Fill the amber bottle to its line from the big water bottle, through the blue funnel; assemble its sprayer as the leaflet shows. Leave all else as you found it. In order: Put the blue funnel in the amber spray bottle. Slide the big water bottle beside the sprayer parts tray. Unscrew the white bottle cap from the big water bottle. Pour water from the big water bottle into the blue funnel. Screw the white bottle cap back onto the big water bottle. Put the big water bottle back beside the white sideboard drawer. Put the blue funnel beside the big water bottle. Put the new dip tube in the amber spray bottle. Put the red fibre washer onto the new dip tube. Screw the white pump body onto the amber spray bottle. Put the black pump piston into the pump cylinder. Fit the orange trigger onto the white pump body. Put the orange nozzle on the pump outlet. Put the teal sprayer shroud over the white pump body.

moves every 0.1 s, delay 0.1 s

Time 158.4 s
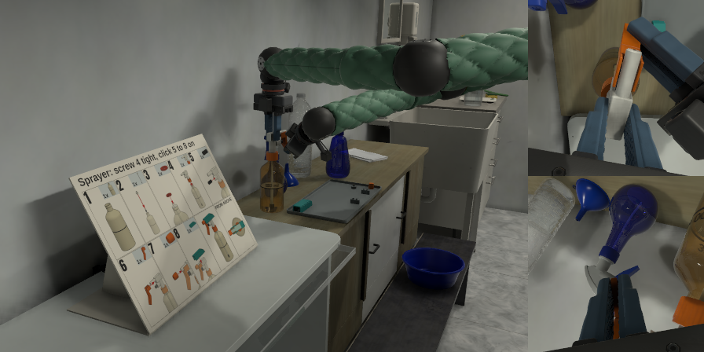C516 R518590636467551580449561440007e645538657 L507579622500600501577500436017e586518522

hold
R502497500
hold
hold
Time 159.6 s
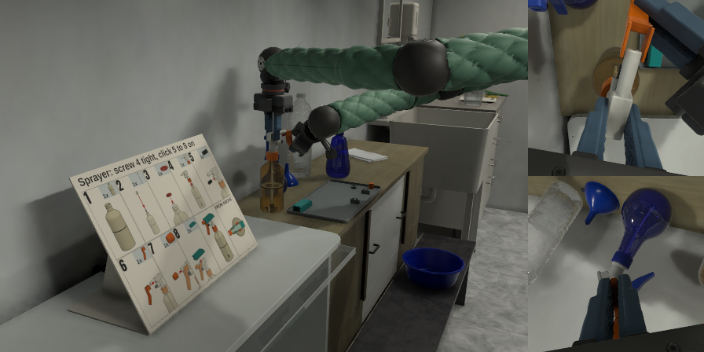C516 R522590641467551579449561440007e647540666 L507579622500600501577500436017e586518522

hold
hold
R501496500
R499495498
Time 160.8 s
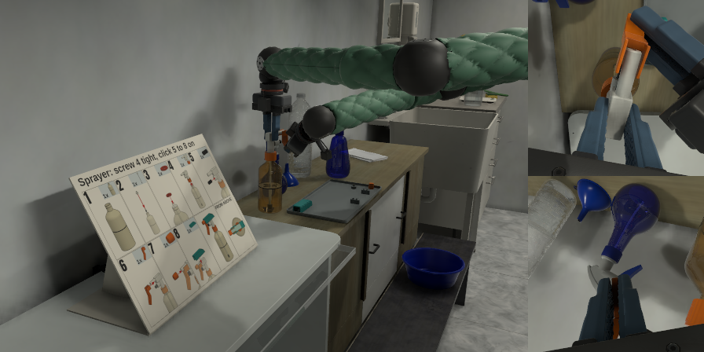C516 R519589637467551579448560440007e646539658 L506579621499600500577500436017e586517522

hold
hold
R504497500
R507497504
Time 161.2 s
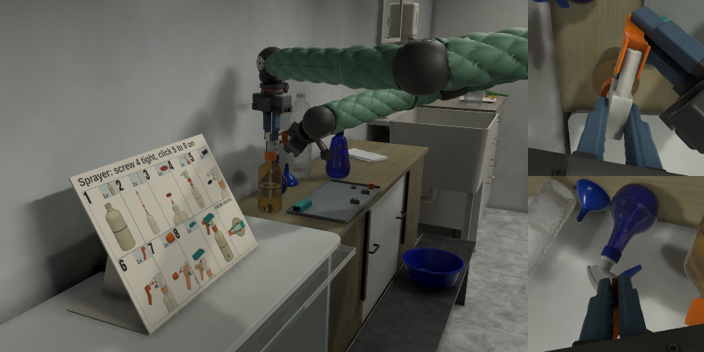C516 R519589637467551579448560440007e646539659 L506579621500600500577500436017e586517522

R510497509
R511497511
R512498514
R512499512
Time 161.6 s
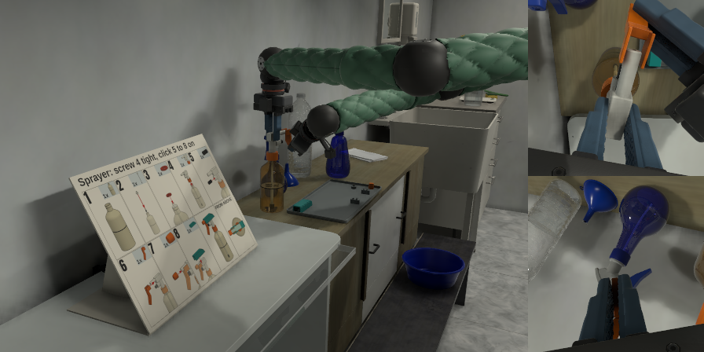C516 R522589641466551579449561439007e647540667 L507579622500600501577500436017e586518522

R509499508
hold
hold
R499499497499500501500
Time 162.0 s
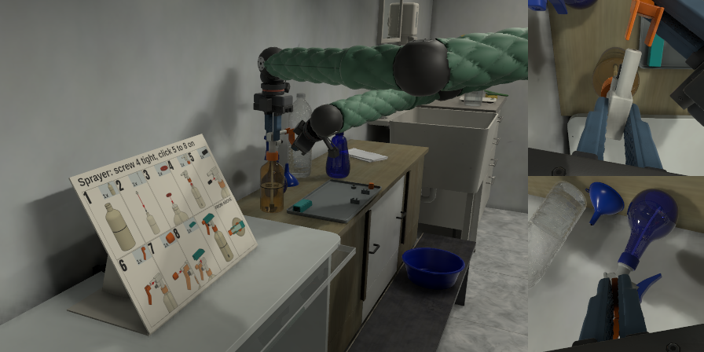C516 R524589643467551579449561440007e647541670 L507579622500600501577500436017e586518522

R497500495497500502500
R495500493496500503500
R495500493497500503500
R495499492498500502500
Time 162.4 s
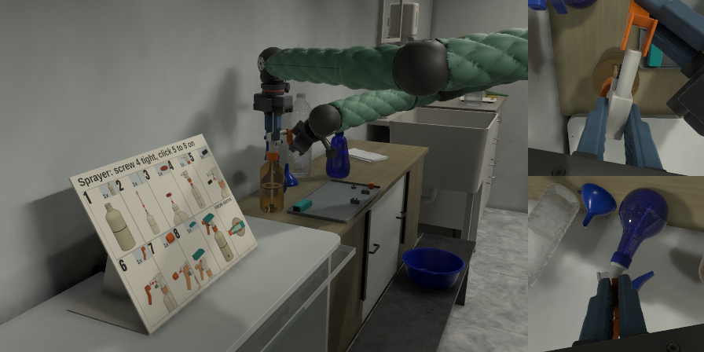C516 R522590640465553578447557437007e647541668 L507579622500600501577500436017e586518522

R496499492
R496498491
R496498492
R496497492
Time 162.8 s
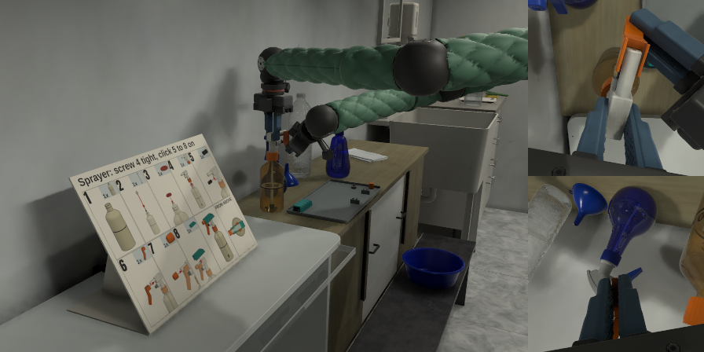C516 R519590636465553577447556437007e646540661 L507579622500600501577500436017e586518522

R496498493
hold
hold
hold
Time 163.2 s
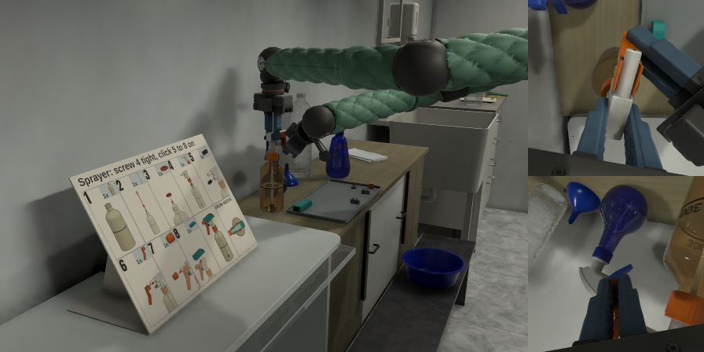C516 R517590635465553577447556437007e646540657 L507579622500600501577500436017e586517522

hold
R506497505
R510497510
R512498513e501502506
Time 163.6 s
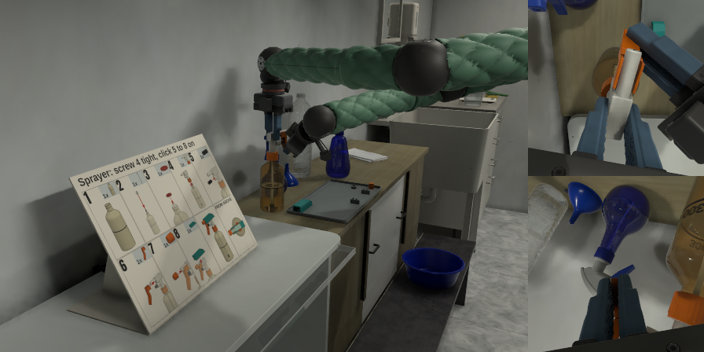C516 R518590636465553577447556437007e646540658 L507579622500600501577500436017e586517522

R512498512
R508498508
hold
R502498499
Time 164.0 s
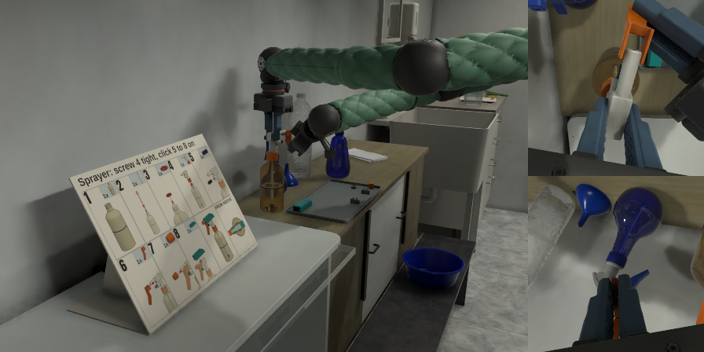C516 R521590640465553577447556437007e647541667 L507579622500600501577500436017e586517522

hold
hold
hold
R503498502
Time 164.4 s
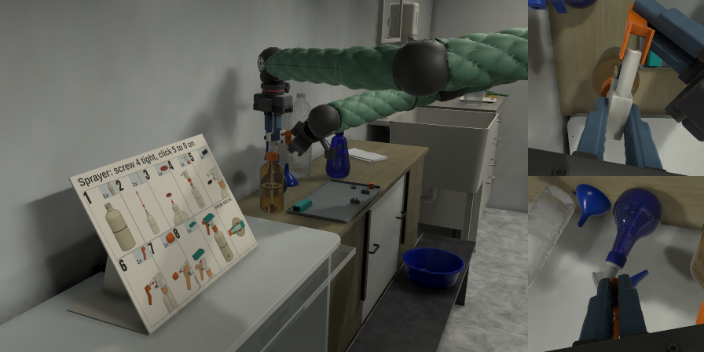C516 R521590640465553577447556437007e647541667 L507579622500600501577500436017e586517522

hold
hold
hold
R502496500 L502496500
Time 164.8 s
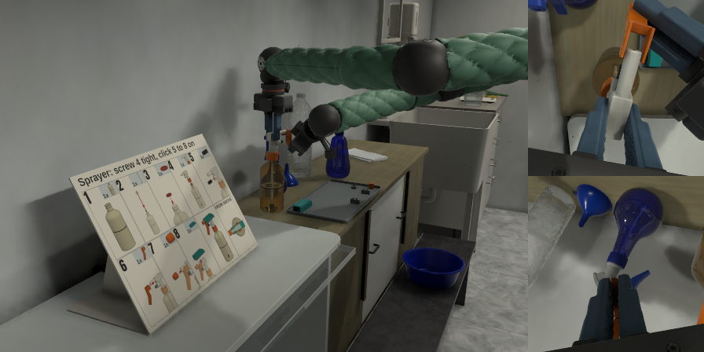C516 R522590640465553577447556437007e647541667 L507579622500600501577500436017e586517522

R502495501 L502494502
R502494502501500499500 L504494506
R502496503 L506495510
R502497503502500498500 L508497511
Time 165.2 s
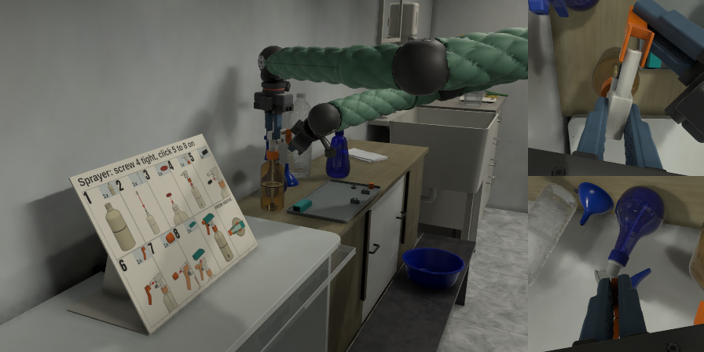C516 R522589640465553578447557437007e647540667 L507579624500600501577500436017e586517522

R502498503 L508497511
R502499502501500499500 L506499508
R502500501501500500500 L504500505
R502500500
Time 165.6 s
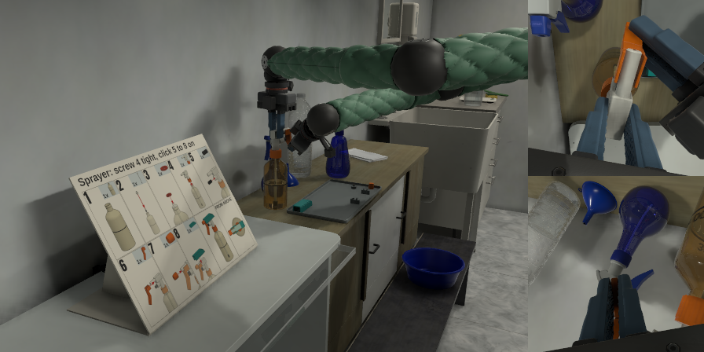C516 R521589641466552578448559438007e647540667 L509579627500600501577500436017e586517524

R501499499 L502498501
R500498497
R498498495
R497497494
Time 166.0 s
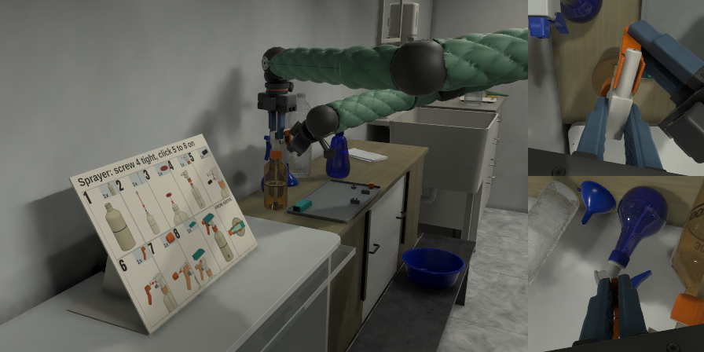C516 R521590640466552579448560439007e647540665 L510579627500600501577500436017e586518525

R497497493
R496497492
R496497491
hold
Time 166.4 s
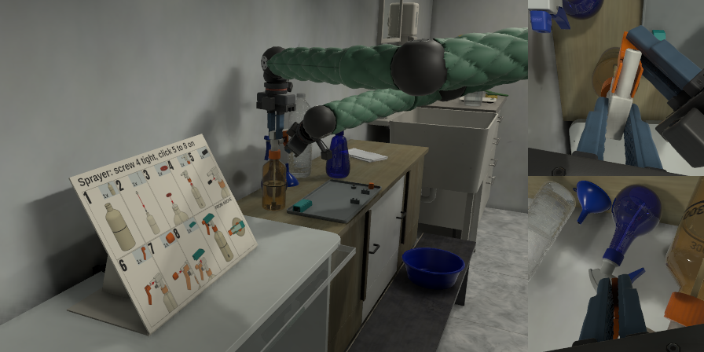C516 R519590638466552579447559439007e646540660 L508579626499600500577501436017e586517524

hold
R500496495
hold
R501496495
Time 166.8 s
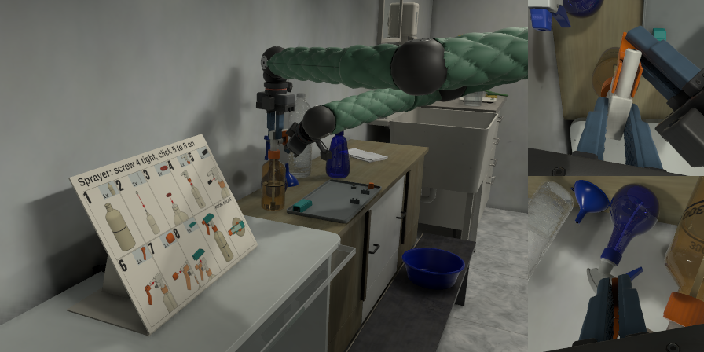C516 R519590638466552578447558438007e646540660 L508579626499600500577501436017e586517524

R503496498
R506496502
R508496505
R509497507
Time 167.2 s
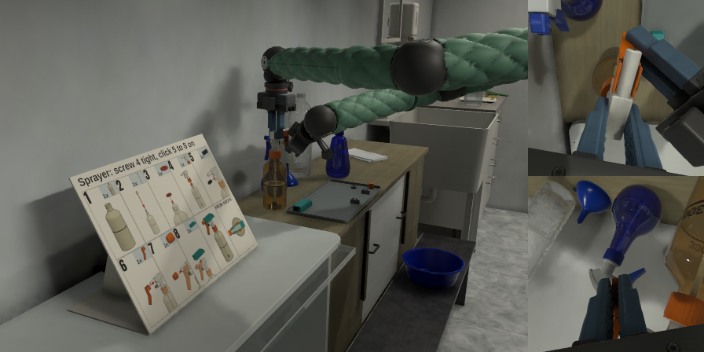C516 R520590640466552578448559438007e646540663 L509579627501600501576500435017e586518525

hold
hold
hold
hold
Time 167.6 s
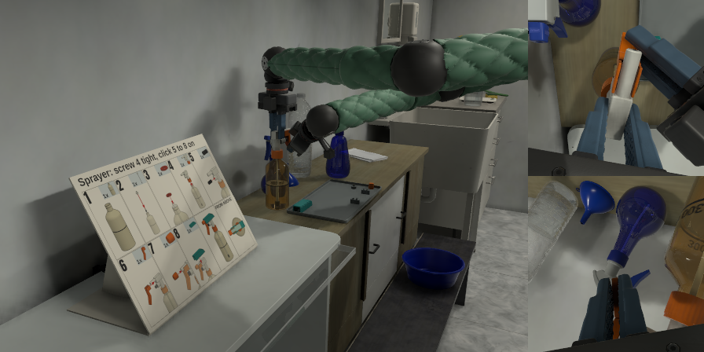C516 R521590640466552578449559438007e647541665 L510579628502600502576500435017e586518525

R502498500500500500513
R501498499
hold
hold
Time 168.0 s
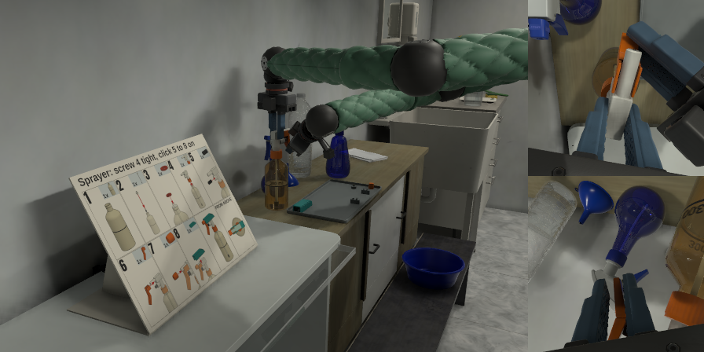C516 R520590640466552578449559438020e647541664 L509579628500600501577500436017e586518525

hold
hold
hold
hold
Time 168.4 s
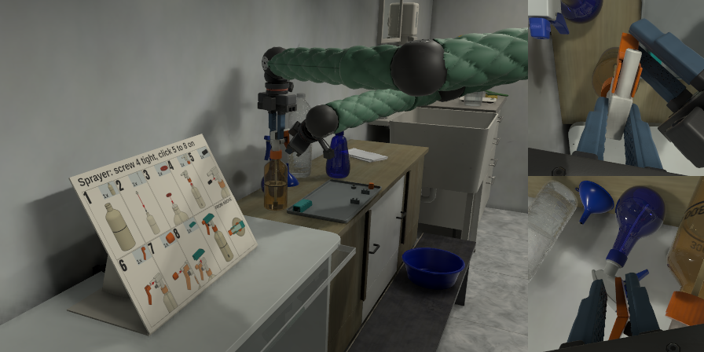C516 R520590640466552578449560438020e647541664 L509579628500600501577500436017e586518525

R502498500
R502498499
hold
hold
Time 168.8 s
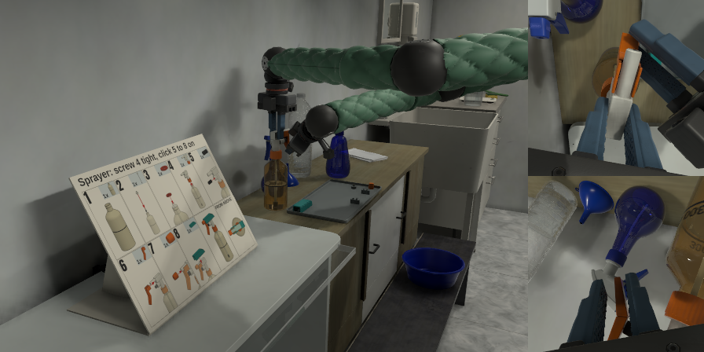C516 R520590639466552578449560438020e647541664 L509579628500600501577500436017e586518525

hold
R506492490
R513488483501498497524e497495484
R528496492504492485500e500498507
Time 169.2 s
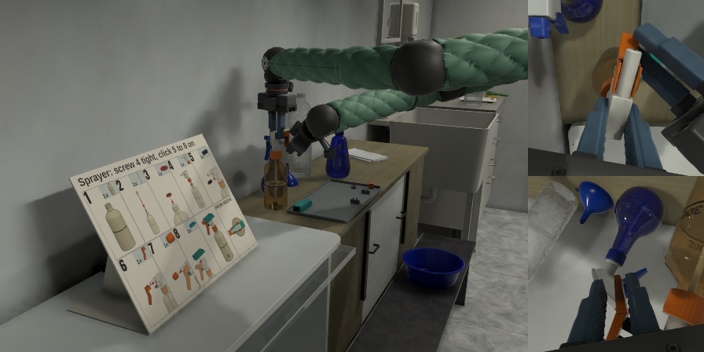C516 R521588637466552578449560438020e646540663 L509579628500600501577500436017e586518525

R541511513506485471500e506504534
R551523529508480462500e510508548
R553526533508478460500e511507546
R555528535508477458500e512503545
